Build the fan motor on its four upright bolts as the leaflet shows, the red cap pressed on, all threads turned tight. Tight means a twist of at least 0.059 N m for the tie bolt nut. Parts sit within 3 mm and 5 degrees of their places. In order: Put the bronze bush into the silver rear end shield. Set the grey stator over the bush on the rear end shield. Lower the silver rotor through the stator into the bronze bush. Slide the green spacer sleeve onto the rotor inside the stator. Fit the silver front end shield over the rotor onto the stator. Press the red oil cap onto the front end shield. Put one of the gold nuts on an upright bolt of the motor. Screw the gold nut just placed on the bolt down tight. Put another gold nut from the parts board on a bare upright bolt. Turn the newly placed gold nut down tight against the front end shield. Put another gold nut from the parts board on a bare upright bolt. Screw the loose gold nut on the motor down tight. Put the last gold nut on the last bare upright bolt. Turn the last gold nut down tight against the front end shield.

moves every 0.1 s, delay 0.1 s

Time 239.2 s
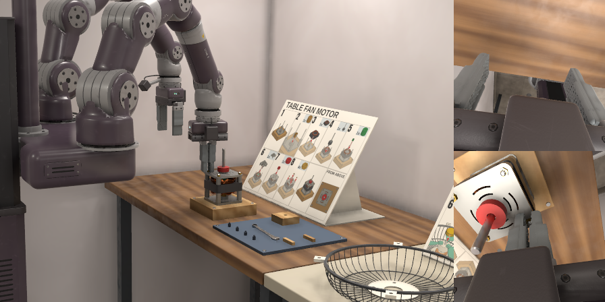C511 R487604706500600499404499472007e465495665 L458588764500600500549500413094e421483728

R500499500500500500510
R500499500500500500506
hold
R499499498
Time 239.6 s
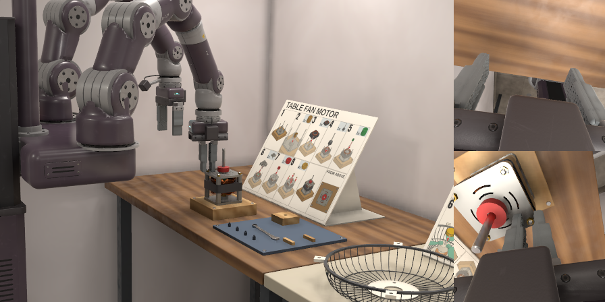C511 R487604706500600499404499472013e465495666 L458588764500600500549500413094e421483728

R499499498
hold
hold
R500484499500498500500
R500468498500493500540
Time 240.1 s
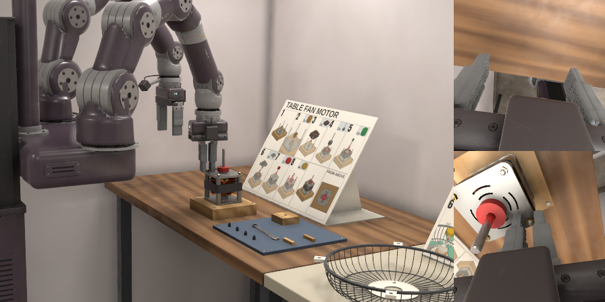C511 R487604706500600499404499472013e465495665 L458588764500600500549500413094e421483728

R502456494500481499540
R506450489500470500540
R512454481500463500540
R519465472500461500536
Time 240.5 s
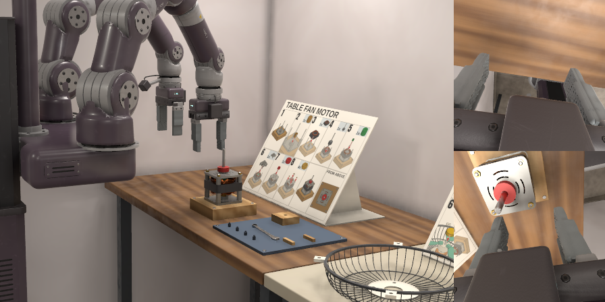C511 R488590705500600500411500454058e461485658 L458588764500600500549500413094e421483728

R526479463499458500500
R530493456499457500500
R531505454499458500500
R531512454499457499500
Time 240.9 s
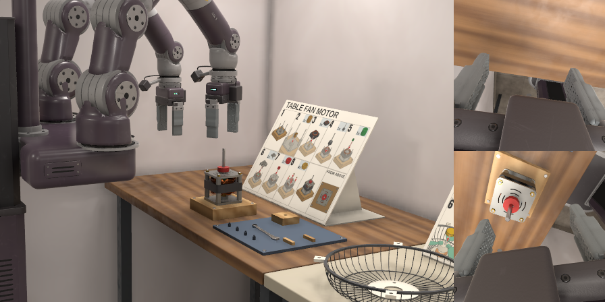C511 R498578690500600500459500409094e463479646 L458588764500600500549500413094e421483728

R530517455499456499500
R528519458499456499500
R521518469498462499500
R512515480499470499500
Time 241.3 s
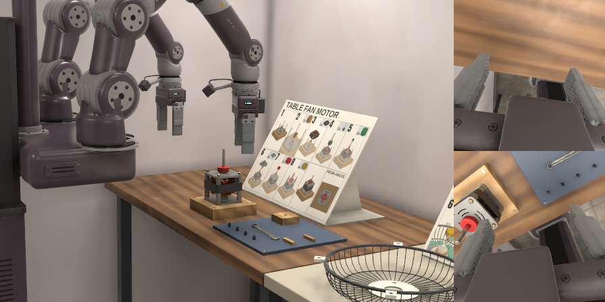C511 R511584672499600501523501403094e470480640 L458588764500600500549500413094e421483728

R505508490499483499500
R501502496
hold
R499500499500500500500
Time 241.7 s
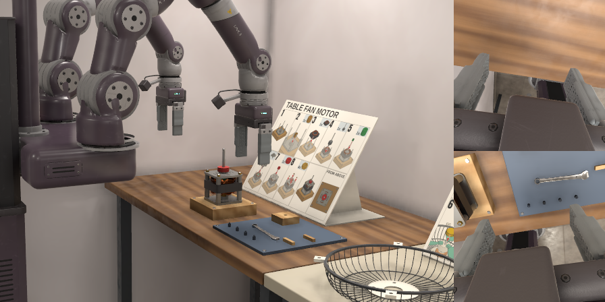C511 R514588667500600500549500413094e473482639 L458588764500600500549500413094e421483728

hold
R500499499
hold
hold
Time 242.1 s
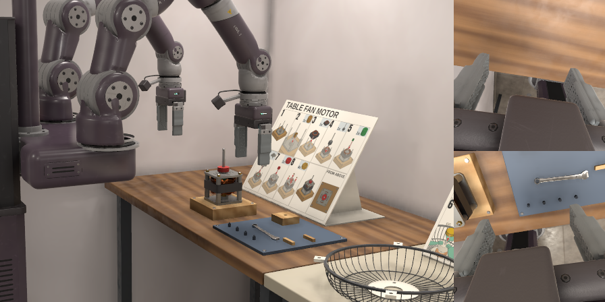C511 R514589667500600500549500413094e473482639 L458588764500600500549500413094e421483728

hold
hold
hold
hold
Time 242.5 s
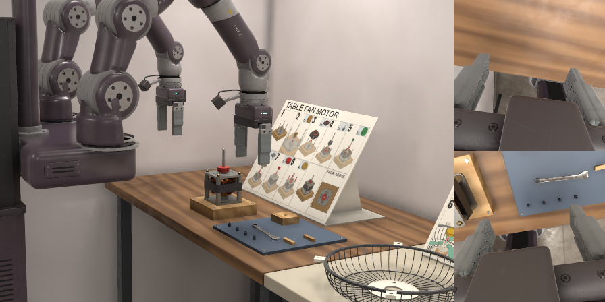C511 R515588667500600500549500413094e473482639 L458588764500600500549500413094e421483728

done
